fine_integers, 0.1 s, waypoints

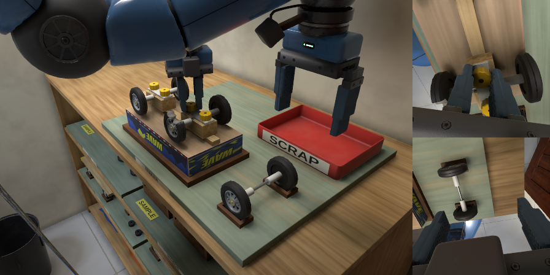R 562 -346 1025, 0 0 -100, 4 -100 0, 94. L 524 -60 948, 0 0 -100, 92 -39 0, 25. Base. Camera 190 -615 1248, 48 71 -52, 82 -57 -3
56182,-34566,102538,-31371,-565,21,9400,52373,-6012,94810,26132,17410,-11,2459,0,0,0

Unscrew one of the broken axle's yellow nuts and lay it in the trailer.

56185,-34557,102532,-31370,-565,23,9400,52343,-6079,94782,16198,26907,-9,1876,-64,42,0
